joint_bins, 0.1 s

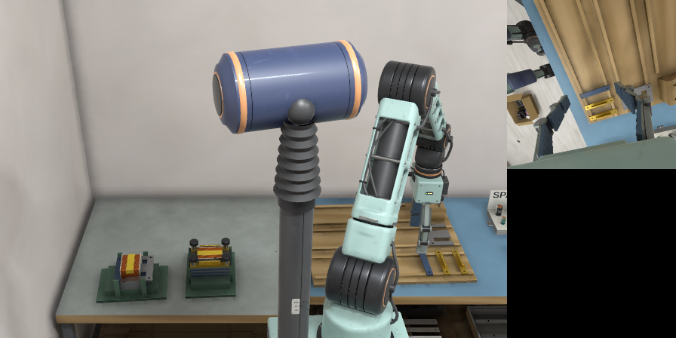R joints 28 30 -3 106 2 45 -116, 442 -237 109, -1 1 -100, 99 -11 -1, 102. Torso joints 347. Base. Camera -963 244 1170, 85 -4 -52, -6 -100 -1

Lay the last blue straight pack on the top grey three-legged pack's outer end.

131 134 129 126 127 123 122 188 128 128 128 128
